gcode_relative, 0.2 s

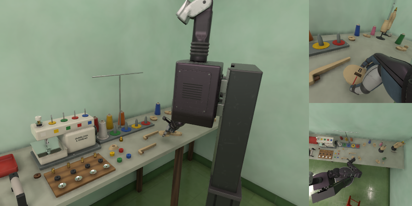R 274 -391 52, 50 2 -87, 8 -100 2, 31, tips 13 9 105, 13 68 105, 5 37 57, -8 34 51, -18 33 46. Base. Camera -66 717 625, 34 -89 -30, -93 -37 5

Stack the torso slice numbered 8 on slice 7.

G91 G1 X12.5 Y11.9 Z34.2 A0.0 B0.5 C1.6 S16.4
M100 (middle) 0.0 0.0 -1.8
M100 (little) -0.3 0.1 -1.3
